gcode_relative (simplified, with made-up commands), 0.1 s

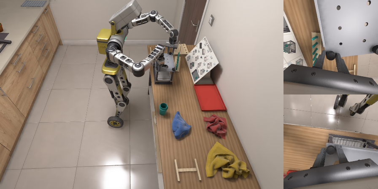R 429 -142 190, 0 0 -100, -52 85 0, 34. L 529 108 190, 0 0 -100, -98 19 0, 34. Base. Camera 437 -1365 1238, -8 65 -76, 99 15 3

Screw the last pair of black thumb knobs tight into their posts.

T1 G91 G1 X0.0 Y0.0 Z0.0 A0.0 B0.0 C0.0 S0.0
T2 G91 G1 X0.0 Y0.0 Z0.0 A0.0 B0.0 C0.0 S0.0
